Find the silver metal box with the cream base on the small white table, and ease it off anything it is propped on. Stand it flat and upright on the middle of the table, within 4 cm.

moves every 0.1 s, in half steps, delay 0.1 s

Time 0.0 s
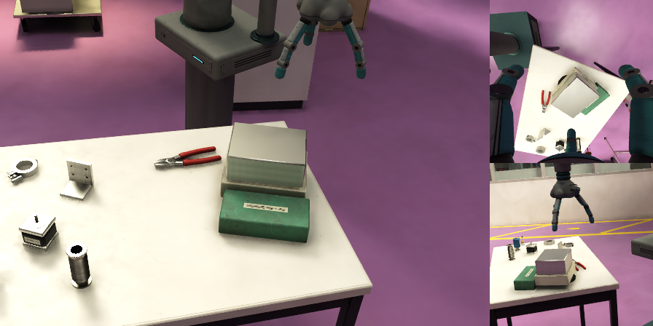C539 R554656542501600499510499401184t500394679i591553679m409553679e509574640

hold
R492504498490496497500
R482510495477490492500
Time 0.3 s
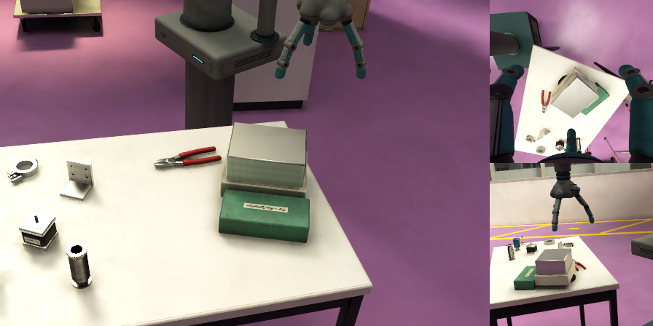C539 R553657542502600496511496401184t500394679i591553679m409553679e508573642

R470516493465484488500
R458522489458478489500
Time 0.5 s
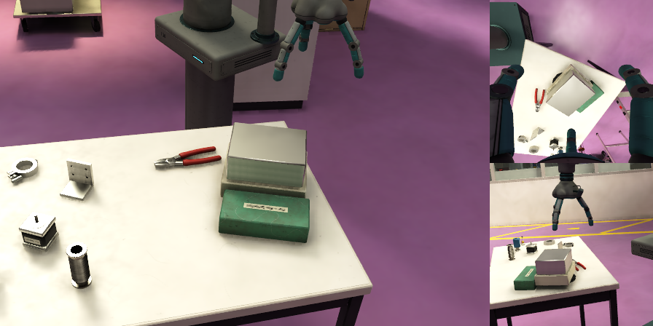C539 R550658541507599484517483403184t500394679i591553679m409553679e503570649

R445532484453472490500
R426546473450464496500
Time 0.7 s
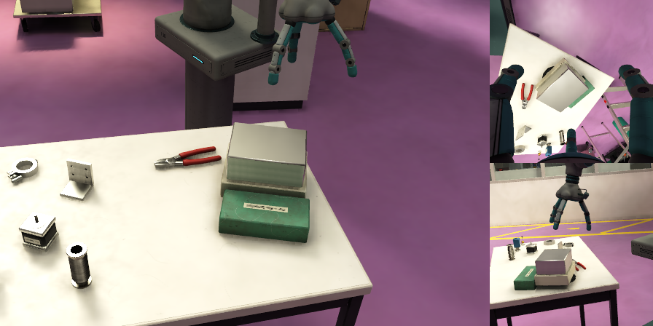C539 R544662538513594468526466410184t500394679i591553679m409553679e497567657

R415554468454458505500
R419552470468458512500
